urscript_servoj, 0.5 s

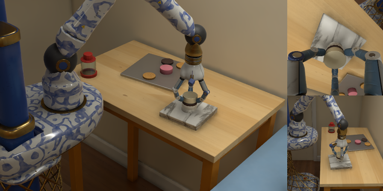R joints 31 31 -11 104 8 46 -142, 410 -293 72, -1 0 -100, -9 100 0, 53, tips 0 -35 138, 30 16 138, -30 17 138. Torso joints 544. Base. Camera -833 -1160 983, 64 57 -52, 67 -74 2
servoj([0.5431, 0.5422, -0.1981, 1.8188, 0.1413, 0.8012, -2.4772])
rq_move(160)
set_thumb([0.000, -0.035, 0.138])
set_index([0.030, 0.016, 0.138])
set_middle([-0.030, 0.017, 0.138])
set_torso([0.544])
set_base([0.000, 0.000, 0.0000])

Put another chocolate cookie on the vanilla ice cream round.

servoj([0.4404, 0.4677, -0.2289, 1.7743, 0.1277, 0.9186, -2.3715])
rq_move(147)
set_thumb([0.000, -0.038, 0.142])
set_index([0.033, 0.019, 0.142])
set_middle([-0.033, 0.019, 0.142])
set_torso([0.545])
